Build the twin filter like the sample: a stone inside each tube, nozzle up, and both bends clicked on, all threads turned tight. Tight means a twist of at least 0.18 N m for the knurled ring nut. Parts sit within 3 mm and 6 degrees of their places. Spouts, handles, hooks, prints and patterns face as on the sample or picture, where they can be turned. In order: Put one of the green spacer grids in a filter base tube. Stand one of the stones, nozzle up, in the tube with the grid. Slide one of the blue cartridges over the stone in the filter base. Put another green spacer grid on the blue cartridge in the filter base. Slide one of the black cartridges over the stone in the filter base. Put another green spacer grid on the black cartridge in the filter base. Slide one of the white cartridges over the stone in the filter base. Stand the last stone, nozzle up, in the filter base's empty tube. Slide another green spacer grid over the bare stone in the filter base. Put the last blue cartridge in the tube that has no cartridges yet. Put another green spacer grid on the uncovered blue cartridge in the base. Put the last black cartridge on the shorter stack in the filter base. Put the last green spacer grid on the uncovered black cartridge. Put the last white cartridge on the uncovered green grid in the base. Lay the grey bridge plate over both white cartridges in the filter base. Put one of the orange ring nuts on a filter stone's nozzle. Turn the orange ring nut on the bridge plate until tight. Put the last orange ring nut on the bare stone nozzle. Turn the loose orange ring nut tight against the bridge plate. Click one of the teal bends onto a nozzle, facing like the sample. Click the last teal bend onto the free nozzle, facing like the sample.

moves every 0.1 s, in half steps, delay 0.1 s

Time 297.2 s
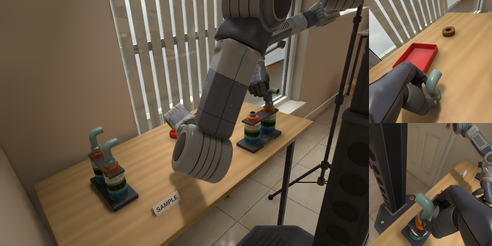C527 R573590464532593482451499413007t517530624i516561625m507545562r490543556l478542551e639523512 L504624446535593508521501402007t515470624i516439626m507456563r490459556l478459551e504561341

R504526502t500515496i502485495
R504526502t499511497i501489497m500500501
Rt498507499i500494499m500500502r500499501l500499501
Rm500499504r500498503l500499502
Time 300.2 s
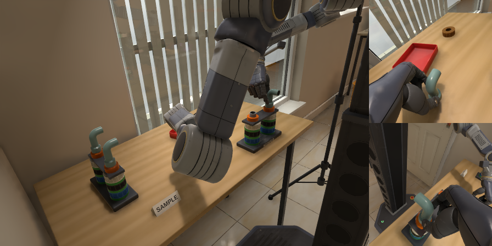C527 R573591464532593482451500413008t516530624i515562625m506544568r490541561l478540555e639523512 L504624446535593508521500402008t516470624i516439626m507455563r490457556l478458551e504561341

Rt501508499i502489497
Rt501509498i502488497m500500499r500501499l501500499
Rt501510497i502487496
Rt501512496i502485495m500500498r500501498l500501499
Rt501513496m500500498l500501499
R501500498t502515496i503483494r500501498l500501498
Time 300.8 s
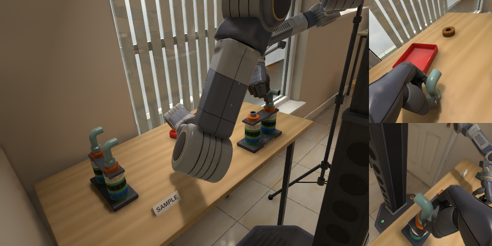C527 R573591464532593482451500413007t516530624i516561626m506544567r490542560l479540554e639523512 L504624446535593508521500402008t516470624i516439626m507455563r490457556l478458551e504561341

Rt502516496i503482494m500501498
hold
Rt502517495i503482493m500501498r499500498l500500499
Rt502515496i503485495
R503498499t501506498i501494498r500500499 L501494498
Rt500499500i500501500m500500501r501500501l500500501 L503486499
Rt500498500i499502500 L504476500500504500500
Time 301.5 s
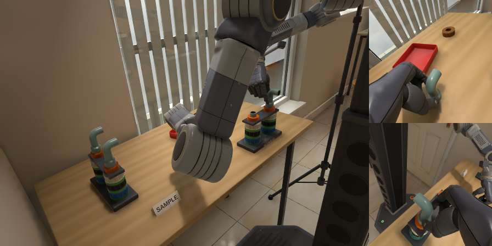C527 R573591464532593482451500413008t516530625i516560626m506545564r490542557l478541551e639523512 L504624446535593508521500402008t516470624i516439626m507455563r490457556l478458551e504561341

Rt500497500i499502500r500500501 L509468500500510500500
Rt500496500i499503500 L518464499500516500500
Rt500491500i500511499m500498503r500499502l500500502 L523464502500524500500
R498494499t500494500i500510500m500500504r500498504 L528466501500530500500
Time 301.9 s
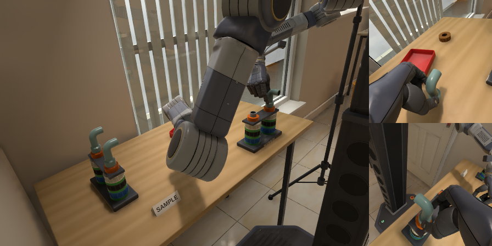C527 R573591464532593482451500413012t516527625i515563626m506545565r490542558l478541552e639523512 L506618446535593506516500401008t516470624i516439626m507455563r490457556l478458551e501559341

R495484502i500506500m500499507r500498504l501498503 L530468500500532500500
R492468503t499500500m500500506r500498504l501499503 L532470501500534500500
R491454505m500499505r500499503l500500503 L532470501500536500500
R489436506m500500502l500500503e493470510 L532470501500534500500
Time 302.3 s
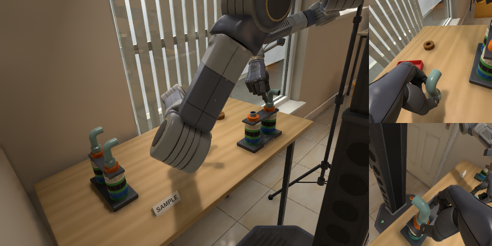C527 R572587465532593482451500413022t516521625i515573626m506544571r490540562l479540556e639521512 L513610446535593496489500401008t516470624i516439626m507455563r490457556l478458551e493557345

R489422506m500500501r500500502e493460512 L534470502500534500500
R495416507m500500501r500501502l501499502e500458509 L534472502500534500500
R505418509e507462503 L532472501500534500500
R521430516e526462496 L533470499500534500500t503483494
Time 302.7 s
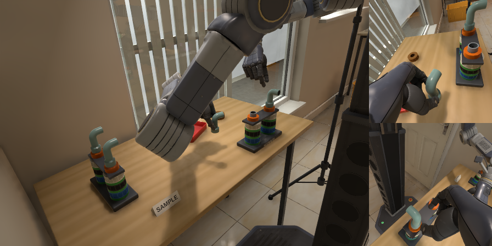C527 R570571467531593483451500413022t515521625i515572626m506543574r491540565l479540559e638513514 L520603447533594487463500407008t516470624i516439626m507455563r490457556l478458551e486555353

R538448528 L535470500501536498500
R552472541 L535470500501536498500
R561492551e560492472 L534472502500534500500
R565512555e555496470 L534472502500534500500
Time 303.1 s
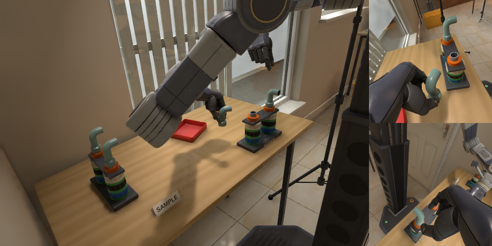C527 R577559473531593483451500413022t515521625i515572626m507543574r491540566l479539559e647507511 L527597447529593479439500421008t517470624i516439626m507455563r490457556l478458551e480552363

R565528555e549506469 L535470500500534500500
R556534547e538512473 L533470499500534500500
R546536535e526508481 L532472501500534500500t501483495
R533530525 L533472499500534500500
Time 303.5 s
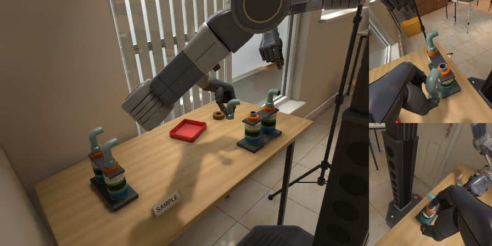C527 R590563484531593482451500413022t515521625i515572626m507543574r491540566l479539559e659508504 L533591447522594473423500437007t517470624i516439626m507455563r490457556l478458551e476548375

R520520515 L534472497500534500500
R510510507 L536476498500534500500
L538482499499534497500
L539488500499534497500
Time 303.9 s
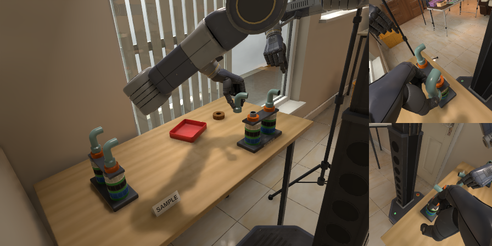C527 R596569490532593482451500413022t515521625i515572626m507543574r491540566l479539559e661510502 L541585447513594467407500463008t517470624i516439626m507455563r490457556l478458551e475545389

L542494499500534500500
L540500498502532501500e516486562
L538506499500528500500
L529510498500522500500
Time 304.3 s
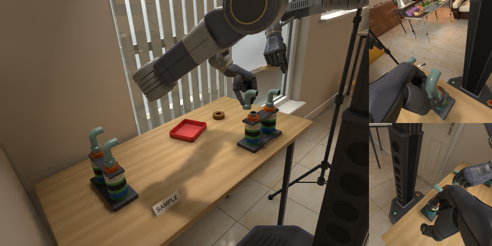C527 R596569490532593482451500413022t515521625i515572626m507543574r491540566l479539559e661510502 L550583448504593465401500488008t517470624i516439626m507455563r490457556l478458551e478542403

L521510496501516498500
L511510496501510498500
L503510497
hold
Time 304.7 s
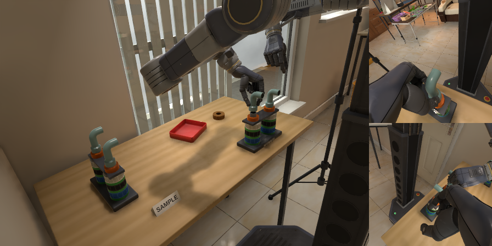C527 R596569490532593482451500413022t515521625i515572626m507543574r491540566l479539559e661510502 L555585448500593464400501502008t517470624i516439626m507455563r490457556l478458551e482542409

L499502497
hold
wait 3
R499498497
R497498497 L500500496
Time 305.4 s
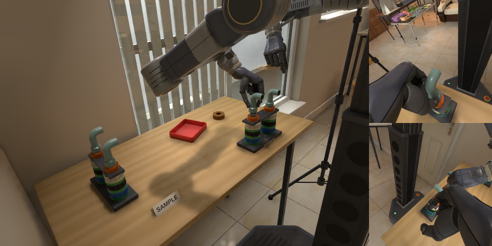C527 R596569490532593482451500413022t515521625i515572626m507543574r491540566l479539559e661510502 L555586448500593464400501502008t517470624i516439626m507455563r490457556l478458551e482543409

hold
Lt500483495
L499498497
hold
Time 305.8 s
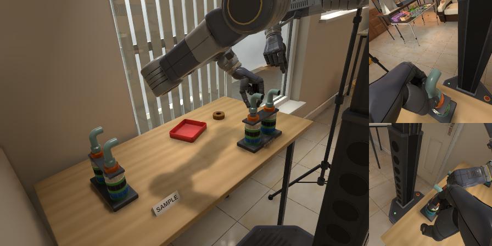C527 R596569490532593482451500413022t515521625i515572626m507543574r491540566l479539559e661510502 L555587447500593464400501502008t516470624i516439626m507455563r490457556l478458551e482543409

L499498497501502503500
L501500498500504500500
L501502498500508500500
L501506498500510500500
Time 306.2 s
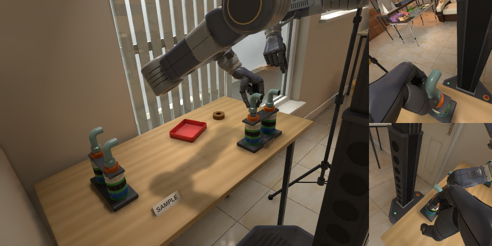C527 R596569490532593482451500413022t515521625i515572626m507543574r491540566l479539559e661510502 L555587448499593464400501504008t515470624i516439626m507455563r490457556l478458551e482542410

L501508498500508500500
L501510498
L502512496
L500512496
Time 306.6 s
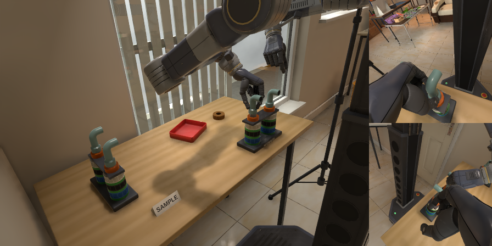C527 R596569490532593482451500413022t515521625i515572626m507543574r491540566l479539559e661510502 L555588448497593464400500509008t515470624i517439625m507455563r490457556l478458551e483542412

L499512497
hold
L500512496i501515495
hold
L499512497
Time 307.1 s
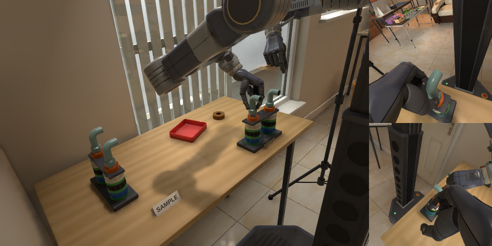C527 R596569490532593482451500413022t515521625i515572626m507543574r491540566l479539559e661510502 L555588448498593464400501509008t516471624i517440625m507455563r490457556l478458551e483543411

hold
L499508497
L499502497
L501494498
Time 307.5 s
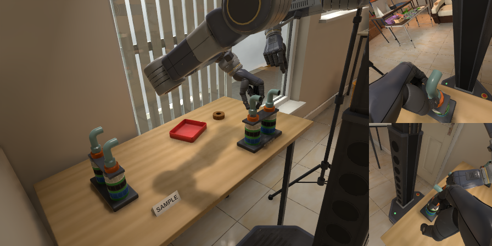C527 R596569489532593482451500413022t515521625i515572626m507543574r491540566l479539559e661510502 L555588448498593464400501509008t516471624i516440625m507455563r490457556l478458551e483543411

L501490498t502481494
L499488497e497490503
L500490496e495490502
hold
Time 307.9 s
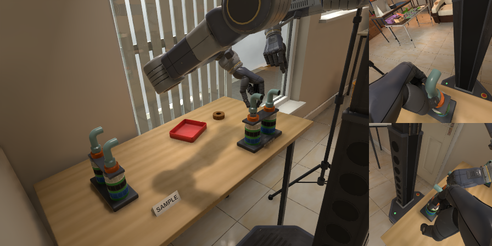C527 R596569490532593482451500413022t515521625i515572626m507543574r491540566l479539559e661510502 L555587448497593464400500509008t515470624i515439626m507455563r490457556l478458551e483542412

L499498497
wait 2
L501500498
L501502498
L503504497
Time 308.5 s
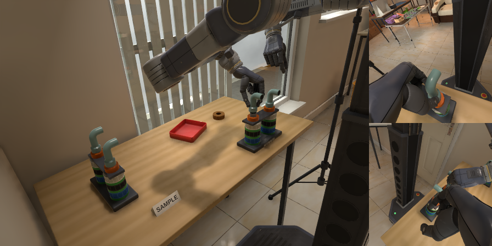C527 R596569490532593482451500413022t515521625i515572626m507543574r491540566l479539559e661510502 L555586448497593464400500508007t515470624i515438626m507455563r490457556l478458551e483541412

L503504497
hold
L499502497
L499504497
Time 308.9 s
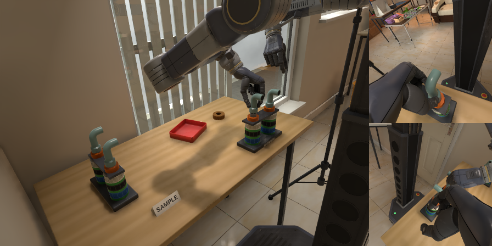C527 R596569490532593482451500413022t515521625i515572626m507543574r491540566l479539559e661510502 L555587448497593464400500508007t515470624i515438626m507455563r490457556l478458551e483542412

L499506497500498500500
L502508496
L502510496
L499510497
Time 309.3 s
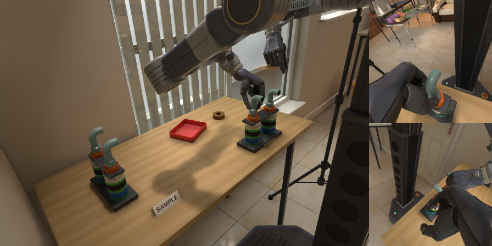C527 R596569490532593482451500413022t515521625i515572626m507543574r491540566l479539559e661510502 L555588448497593464400500508007t515470624i515438626m507455563r490457556l478458551e483542412

L499510497t501483495i503517494
hold
hold
hold
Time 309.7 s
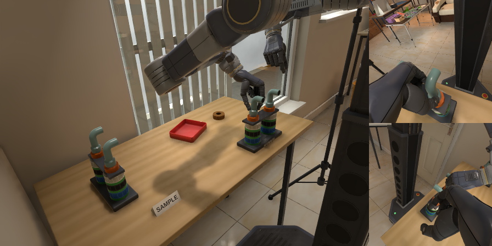C527 R596569490532593482451500413022t515521625i515572626m507543574r491540566l479539559e661510502 L555589448498593464400500508007t516469624i516438626m507455563r490457556l478458551e484543412

L499508497
L499512497
L499516497t499483495
L499518497
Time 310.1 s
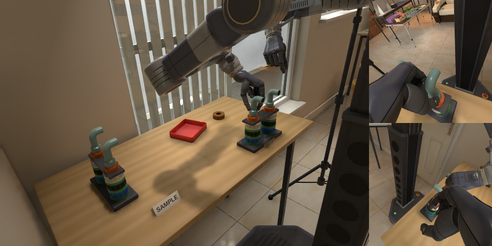C527 R596569490532593482451500413022t515521625i515572626m507543574r491540566l479539559e661510502 L556590448498593464400501508007t517469624i516439626m507455563r490457556l478458551e484543412

L499522497
L499522497t500484495i503518494
L499522497
L499524497
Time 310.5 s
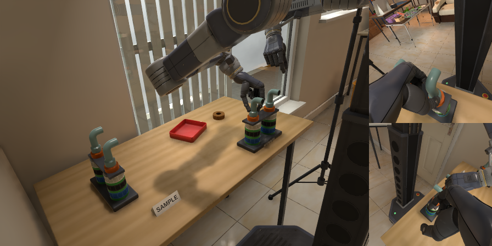C527 R596569489532593482451500413022t515521625i515572626m507543574r491540566l479539559e661510502 L556591448498593464400501508008t518470624i516439625m507455563r490457556l478458551e484544412

hold
hold
L495516496
L496510494
L496504494
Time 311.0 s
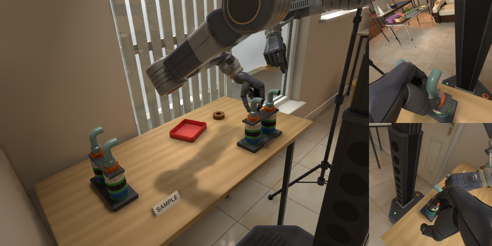C527 R596569489532593482451500413022t515521625i515572626m507543574r491540566l479539559e661510502 L556591448498593464400501508008t519472624i517441625m507455563r490457556l478458551e484544412

L496498494
L496496494
L498496495
hold
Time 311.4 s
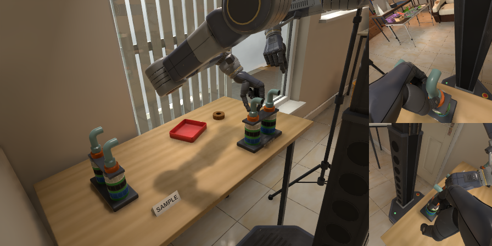C527 R596569490532593482451500413022t515521625i515572626m507543574r491540566l479539559e661510502 L555591448498593464400500508008t517471624i517439626m507455563r490457556l478458551e484544411

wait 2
Lt501492498i501509497
Lt501500500i500501500
Lt500502500i500499500
Lt500503500i500497500
Lt500503500i500497500
Lt500507500i500490500m500500502r500501502l500501501
